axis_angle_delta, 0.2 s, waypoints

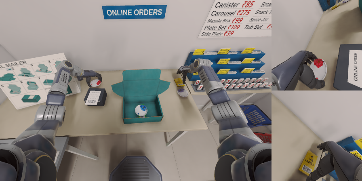R 711 -371 917, 2 -5 -100, 99 11 1, 96, tips 15 -12 123, 21 106 124, 4 106 125, -13 106 121, -28 105 102. L 661 320 905, 1 -2 -100, -70 72 -2, 78, tips 14 -2 124, 21 -95 126, 4 -96 125, -13 -91 121, -28 -92 108. Base. Head 0 50. Camera 112 0 1471, 64 0 -77, 0 -100 0

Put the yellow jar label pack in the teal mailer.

right position: 0.0 0.1 -2.4; rotation: 0.00 0.07 -1.00 1.0; thumb: 0.0 0.0 0.0; index: 0.0 0.0 0.0; middle: 0.0 0.0 0.0; ring: 0.0 0.0 0.0; little: 0.0 0.1 -0.1
left position: -0.4 -0.4 4.1; gripper: 6.3; thumb: 0.1 -1.2 0.0; index: 0.0 0.7 0.1; middle: 0.0 0.5 0.0; ring: 0.0 0.0 0.0
base: 0.0 0.0 0.0
